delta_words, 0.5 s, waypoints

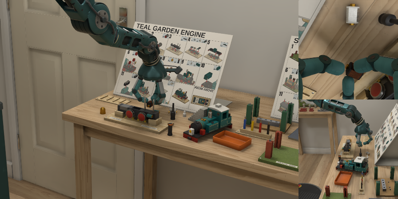R 19 594 1643, -1 100 -1, -42 -1 -91, 18, tips 0 -15 134, 16 9 137, -17 10 136. Base. Camera 1433, 1 33 94, 100 -2 0

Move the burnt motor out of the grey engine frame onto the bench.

R right 1 down 7 away 1 cw 2 close 15t500499500i493496495m507496496 B500500500
